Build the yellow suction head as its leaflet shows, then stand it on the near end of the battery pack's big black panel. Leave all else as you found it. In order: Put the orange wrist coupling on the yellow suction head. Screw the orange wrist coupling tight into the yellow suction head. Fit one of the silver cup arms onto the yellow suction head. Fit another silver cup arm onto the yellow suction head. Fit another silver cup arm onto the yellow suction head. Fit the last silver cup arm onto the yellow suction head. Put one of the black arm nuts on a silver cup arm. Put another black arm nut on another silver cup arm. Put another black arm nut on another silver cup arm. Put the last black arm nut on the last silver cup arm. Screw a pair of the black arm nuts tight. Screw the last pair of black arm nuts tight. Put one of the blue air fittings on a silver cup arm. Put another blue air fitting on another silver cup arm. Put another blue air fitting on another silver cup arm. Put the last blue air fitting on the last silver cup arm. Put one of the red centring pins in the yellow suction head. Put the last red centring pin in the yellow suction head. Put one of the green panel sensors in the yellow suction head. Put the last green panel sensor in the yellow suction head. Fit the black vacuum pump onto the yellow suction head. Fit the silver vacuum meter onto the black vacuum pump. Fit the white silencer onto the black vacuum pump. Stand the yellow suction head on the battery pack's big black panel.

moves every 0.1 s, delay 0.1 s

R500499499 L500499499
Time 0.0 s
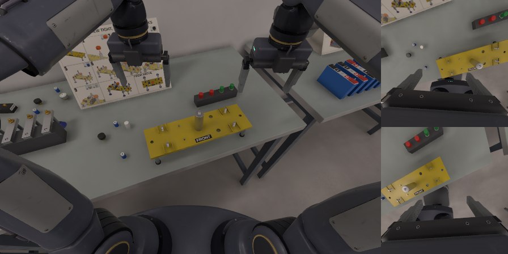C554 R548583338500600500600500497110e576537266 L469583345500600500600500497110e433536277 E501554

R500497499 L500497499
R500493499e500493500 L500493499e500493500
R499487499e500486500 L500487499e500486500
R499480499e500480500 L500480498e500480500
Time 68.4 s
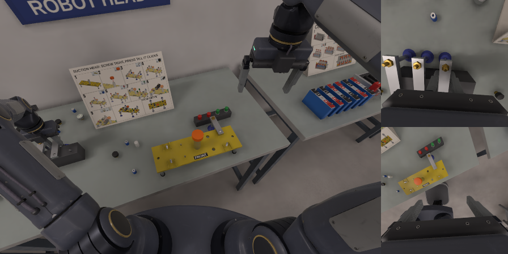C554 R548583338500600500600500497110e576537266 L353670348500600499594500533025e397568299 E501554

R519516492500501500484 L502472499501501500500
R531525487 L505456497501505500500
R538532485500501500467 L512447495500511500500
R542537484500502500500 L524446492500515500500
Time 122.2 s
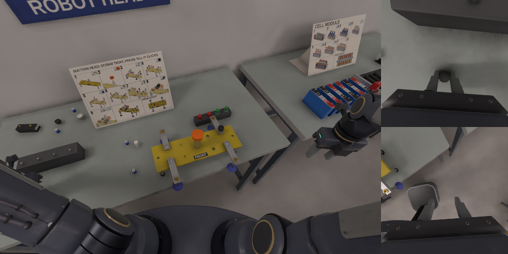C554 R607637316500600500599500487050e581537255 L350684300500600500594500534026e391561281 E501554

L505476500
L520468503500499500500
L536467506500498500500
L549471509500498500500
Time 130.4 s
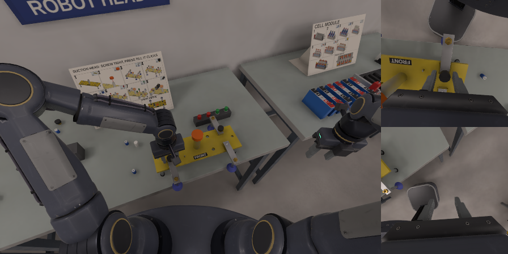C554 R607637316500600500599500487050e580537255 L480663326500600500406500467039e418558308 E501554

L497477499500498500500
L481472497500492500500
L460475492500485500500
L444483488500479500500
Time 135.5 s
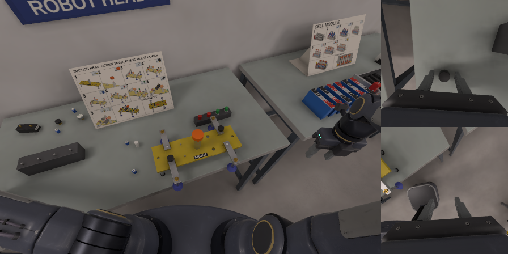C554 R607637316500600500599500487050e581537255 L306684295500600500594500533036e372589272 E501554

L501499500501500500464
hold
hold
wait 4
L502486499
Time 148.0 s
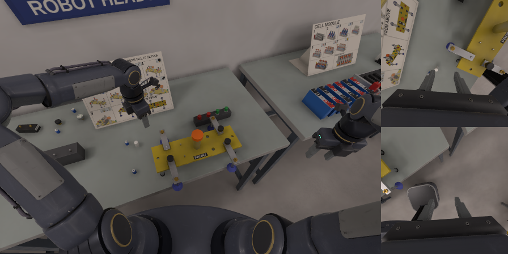C554 R607637316500600500599500487050e580537255 L446643359501600500573499432047e407555295 E501554

L438506507500460501500
L437506508500462500500
L439508507500466500500e487508497
L439509507500468500500e486511500
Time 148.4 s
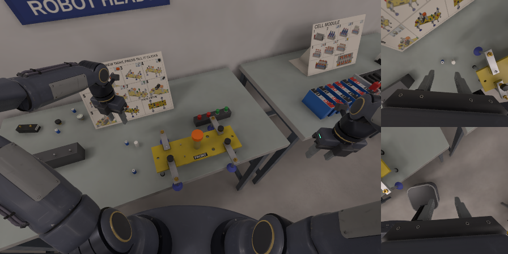C554 R607638316500600500599500487050e580537255 L419645363501600500599499484050e402557292 E501554

L444512506500473501500e488512503
L452513506500479501500e489513505
L467514504500485500500
L480514502501491500500
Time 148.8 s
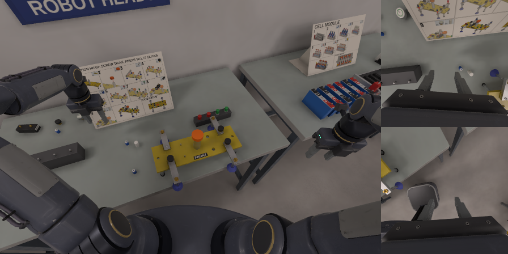C554 R607638316500600500599500487050e581537255 L397651366501600500598499520050e398562294 E501554

L491509500501496501500
L497503499
hold
L501499499500500500500
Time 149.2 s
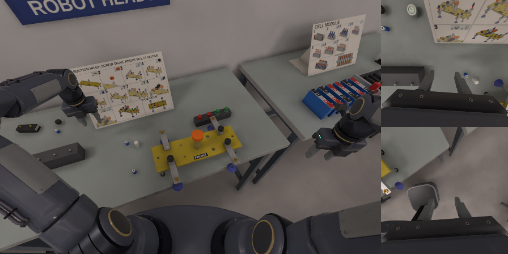C554 R607638316500600500599500487050e581537255 L394654366500600500597500526050e397563294 E501554

hold
B501505501
B503516503
B506529505
B508542507
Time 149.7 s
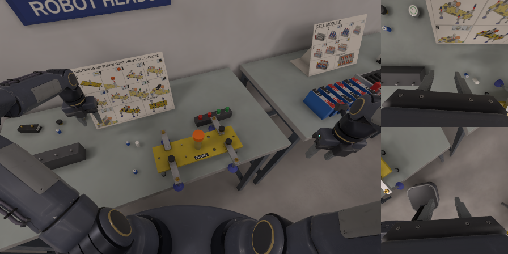C554 R606638316500600500599500487050e579537255 L393654366500600500597500526050e395563295 E501554

B510551509
B511557510
B512562511
B512562511
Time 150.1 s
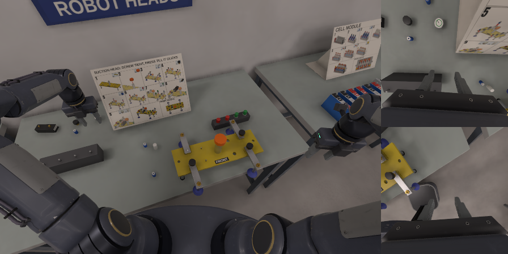C554 R607638316500600500599500487050e580537255 L394654366500600500597500526050e397563295 E501554

B511559511
B510553510
B508544508
B506531506
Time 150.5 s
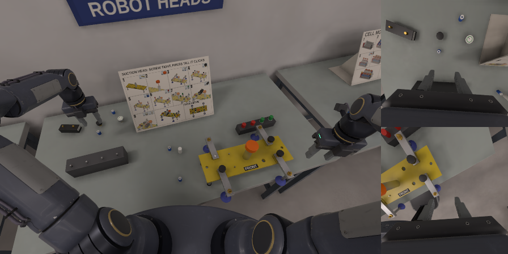C554 R607637316500600500599500487050e581537255 L394654366500600500597500526050e398563294 E501554

B504520504
hold
hold
hold
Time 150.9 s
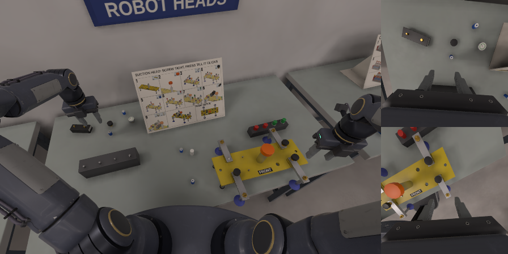C554 R608637316500600500599500487050e582537255 L395654366501600500597499526050e398563294 E502554

hold
hold
hold
hold
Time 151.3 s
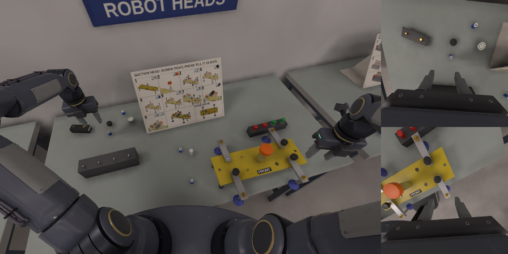C554 R607638316500600500599500487050e581537255 L394654366500600500597500526050e397563294 E501554

L501506507
L501515516
L501525526
L501529533
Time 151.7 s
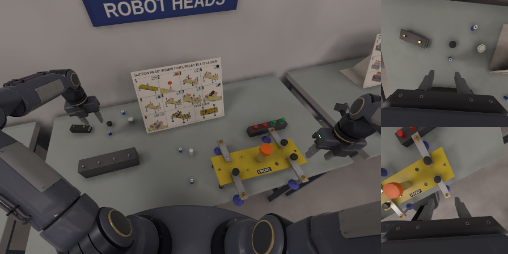C554 R607638316500600500599500487050e581537255 L394657370500600500597500526050e397566298 E501554

L501530534
L501527529
L501520521501499501500
L501513514
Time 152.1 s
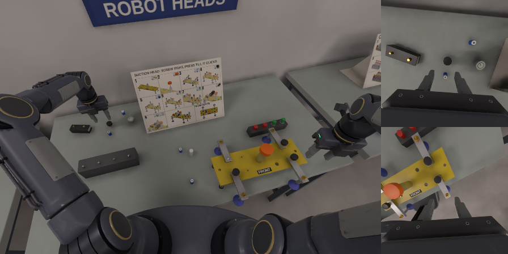C554 R607638316500600500599500487050e581537255 L394670383501600499597500526050e398580311 E501554

L500506507
hold
hold
hold
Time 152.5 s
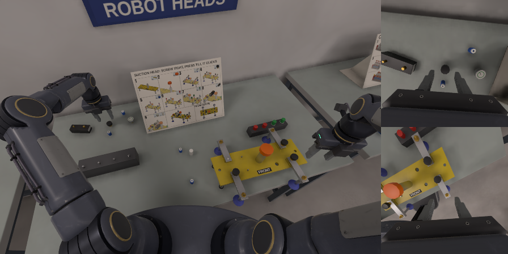C554 R607638316500600500599500487050e581537255 L395674387500600500596500527050e399584315 E501554

hold
hold
L501499499
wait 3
L502511498
L503524498
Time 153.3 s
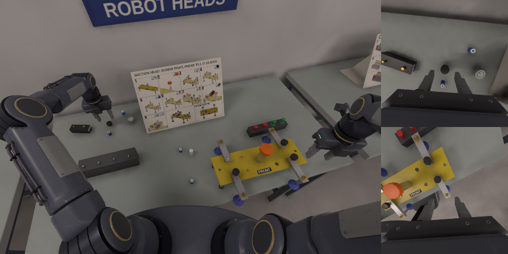C554 R607638316500600500599500487050e580537255 L395675387500600501596500527050e399585315 E501554

L502528498
L501521498
L500512498500500500500
hold
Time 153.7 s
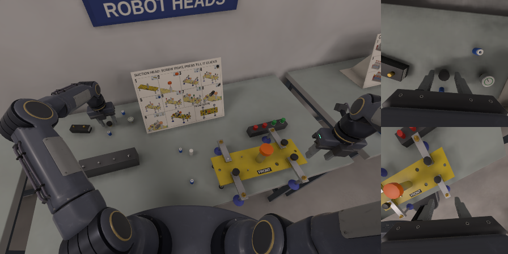C554 R607638316500600500599500487050e581537255 L396684387500600500596500527050e399589317 E501554

hold
L500498500500500500460
L501499500500500500460
L501499499500500500460
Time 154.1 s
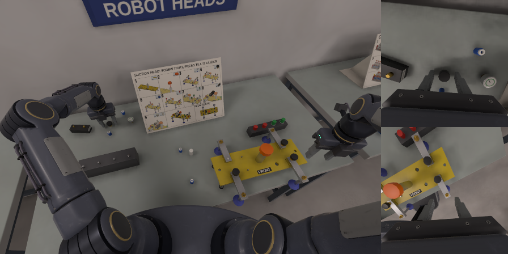C554 R607638316500600500599500487050e581537255 L395685387500600500596500527050e399590317 E501554

hold
L500499499500500500461
L500499499
hold
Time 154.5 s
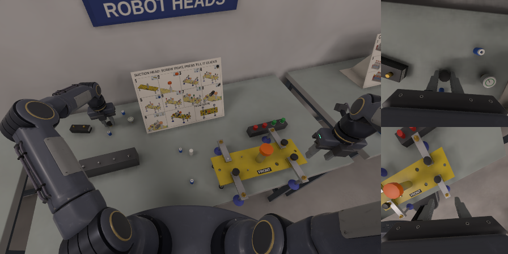C554 R607638316500600500599500487050e581537255 L396685387500600500596500527026e399590317 E501554

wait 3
L501487499e498495495
L506474497
L520467491
L538467484
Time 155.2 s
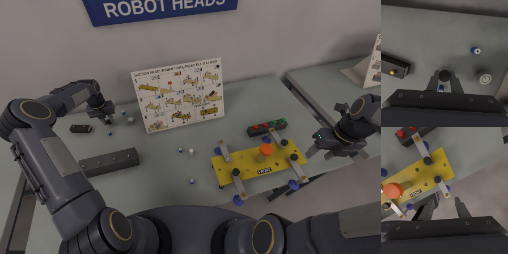C554 R607638316500600500599500487050e581537255 L397678386500600500596500527026e400583314 E501554

L550472480
L555479477
L558484476
L558487476e515479494
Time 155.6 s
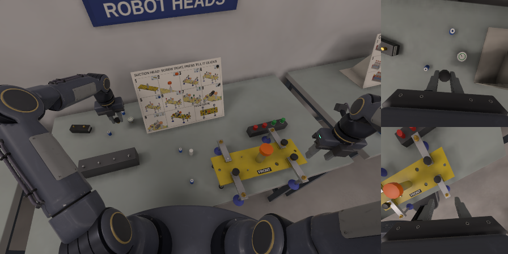C554 R607638316500600500599500487050e580537255 L418667378499600500596501527026e406569310 E501554

L559488476
L558489475
L558489475
L560489475
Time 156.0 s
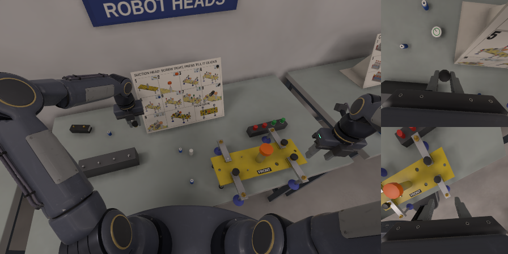C554 R607638316500600500599500487050e580537255 L443663367499600500596501527026e414561308 E501554

L558490476e521490503
L559489476e522492504
L558489476e525493505
L559489476e528494505
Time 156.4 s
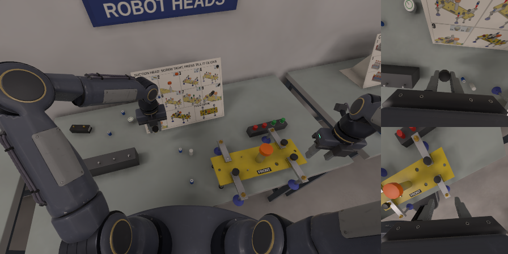C554 R607638316500600500599500487050e580537255 L465659359499600500596501527026e421558309 E501554

L559490475e530495506
L558490476e531497507
L559489476e533498507
L558489476e535499506
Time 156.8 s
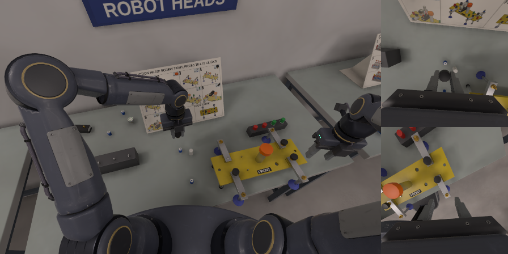C554 R607638316500600500599500487050e580537255 L493654347499600500596501527026e438555312 E501554

L557491476e537501505
L558492476e540503505
L559494475e543505504
L558499476e544507503
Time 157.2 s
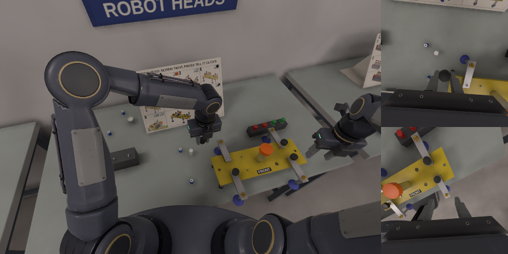C554 R607638316500600500599500487050e580537255 L518650337499600500596501527026e455556314 E501554

L549508479e541511503
L538516483e535513504
L521520490e522512505
L507519496
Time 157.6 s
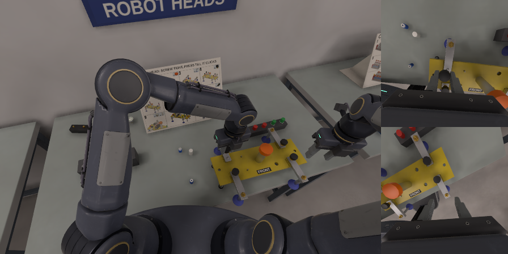C554 R607638316500600500599500487050e580537255 L536654329499600499596501527026e468560315 E501554

L500512499
hold
hold
hold
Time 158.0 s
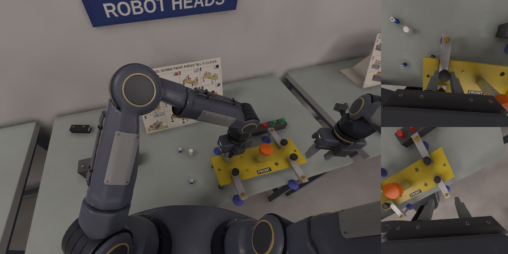C554 R607638316500600500599500487050e580537255 L538660329500600500596500527026e471562316 E501554

hold
hold
L497499500
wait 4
L500501498
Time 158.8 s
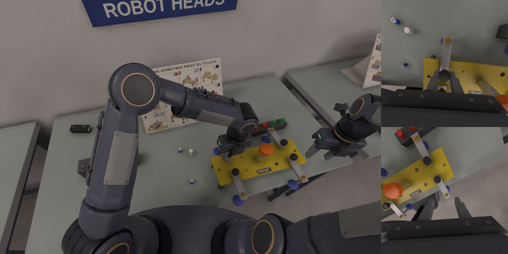C554 R607638316500600500599500487050e580537255 L538659329500600500596500527026e471562316 E501554

L500503498
L499504499
L499504499
L499505499
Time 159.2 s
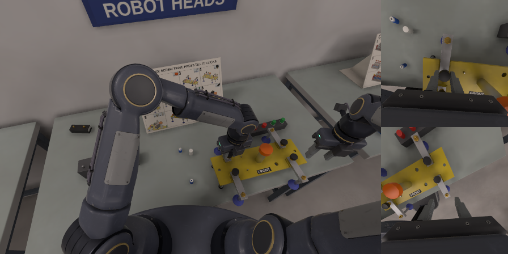C554 R607638316500600500599500487050e580537255 L538661329500600500596500527026e471563317 E501554

L499505499
L499505499
hold
L499499499
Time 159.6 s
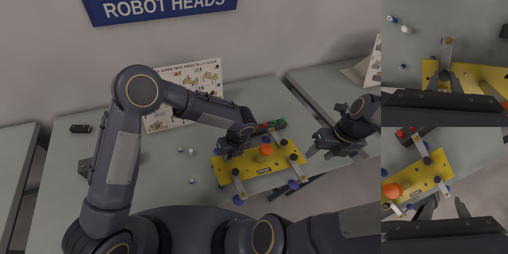C554 R607638316500600500599500487050e580537255 L538663329500600500596500527026e472564317 E501554

hold
hold
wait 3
L500499499500521500500
L500499499500542500500
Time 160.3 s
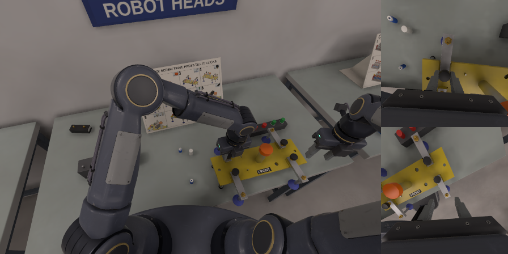C554 R607638316500600500599500487050e580537255 L538663329500600500597500524026e471564317 E501554

L500499499500552500500
L500499499500553499500e492513513
L500499499500552499500
L501499499500552500500
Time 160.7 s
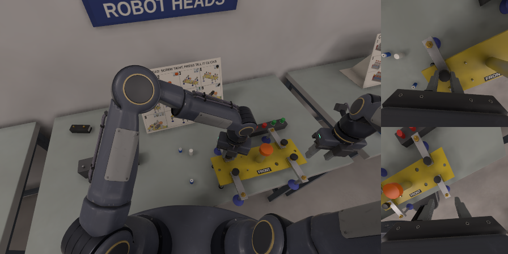C554 R607638316500600500599500487050e580537255 L538663329500600500588500453026e468569322 E501554

L501499499500553500500e493515511
L501499498500552499500
L501499498500552499500
L501499498500552499500
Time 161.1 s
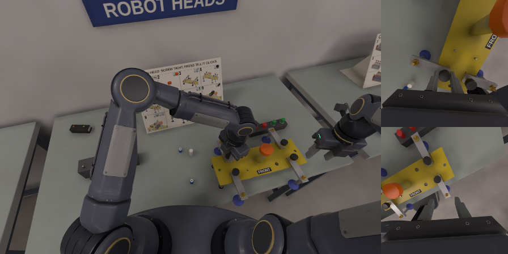C554 R607638316500600500599500487050e580537255 L538663329499600500541500409026e466573325 E501554

L501499498500553499500e495515510
L501499498499553499500
L501499497499553500500
L501499497500552500500e497514507
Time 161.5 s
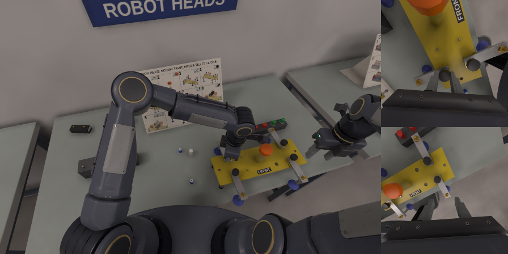C554 R607638316500600500599500487050e580537255 L538663329500600500458500409026e464579329 E501554

L501499497499552499500
L501499497499551499500
L501499497499553500500e498514506
L501499496499549500500
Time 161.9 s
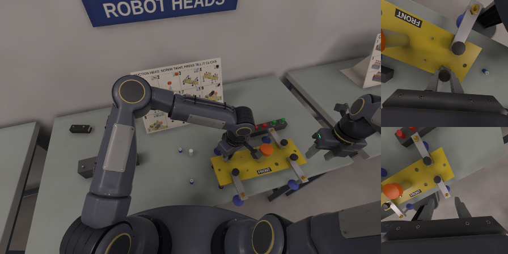C554 R607638316500600500599500487050e580537255 L538663329500600501411500454026e462583331 E501554

L501499496499531500500
L500499496499512500500
hold
hold
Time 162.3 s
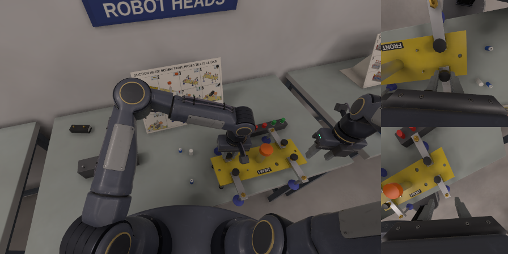C554 R607638316500600500599500487050e580537254 L538663329500600501400500499026e462586332 E501554

L499499499500500500500
hold
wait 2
L499499499500500500513
hold
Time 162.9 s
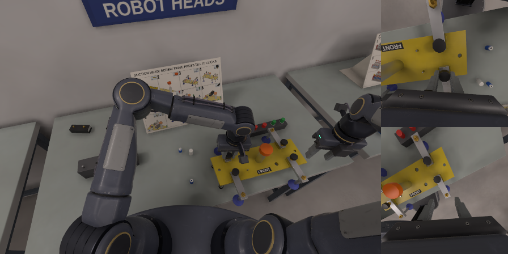C554 R607638316500600500599500487050e580537255 L538663329500600501400500499026e462586333 E501554

hold
hold
L499499499
R498502503500493500500 L499491498500498500500
